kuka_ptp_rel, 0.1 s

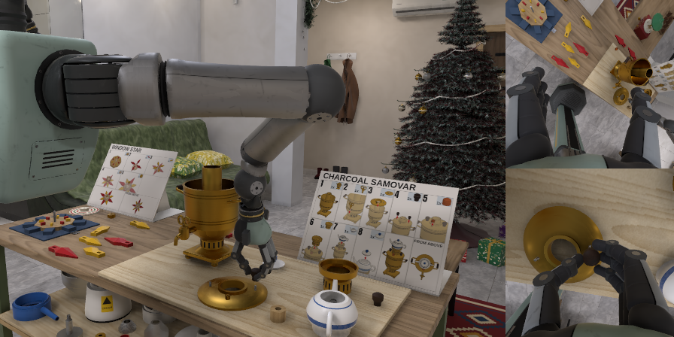R joints 94 51 -122 113 -56 -16 -137, 480 -259 84, 16 3 -99, 26 -96 1, 22, tips 0 -18 144, 23 13 145, 0 22 147, -23 13 145. L joints 35 127 12 137 -69 42 -87, 358 346 530, 43 -6 -90, 52 -80 30, 126, tips 0 76 145, 23 -74 147, 0 -74 147, -23 -74 147. Torso joints 790. Base. Camera -381 -818 536, 82 54 -19, 55 -83 1

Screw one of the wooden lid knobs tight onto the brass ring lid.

R: PTP_REL {A1 -0.04, A2 -0.12, A3 0.04, A4 -0.04, A5 -0.02, A6 0.00, A7 0.09}
R: GRIP(6.7)
